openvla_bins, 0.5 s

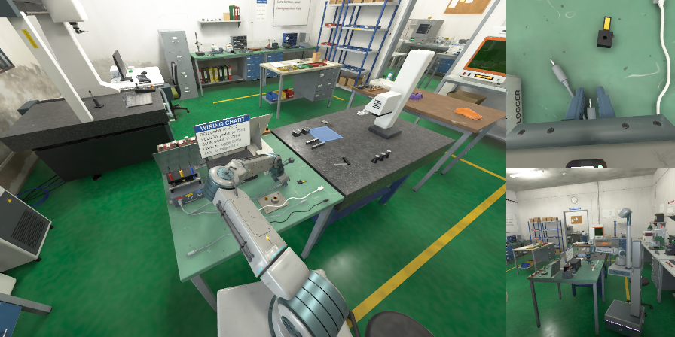R 180 82 1002, 39 54 75, 47 59 -66, 19. Base. Head -10 42. Camera 748, 0 -74 -67

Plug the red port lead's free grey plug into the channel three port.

110 134 121 128 128 128 45 128 128 128 128 128
